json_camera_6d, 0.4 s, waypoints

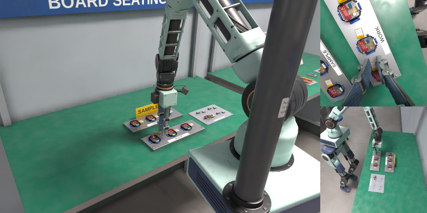R 12 91 1052, -3 89 46, 44 42 -79, 17. Base. Camera 1413, 3 -89 -46
{"arm": {"position": [0.012, 0.091, 1.052], "rotation": [0.898, -0.179, 0.403, 0.440, 0.422, -0.793], "gripper": 0.017}, "base": [0.000, 0.000, 0.000]}

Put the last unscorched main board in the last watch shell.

{"arm": {"position": [0.012, 0.095, 1.055], "rotation": [0.893, -0.185, 0.410, 0.449, 0.421, -0.789], "gripper": 0.012}, "base": [0.000, 0.000, 0.000]}
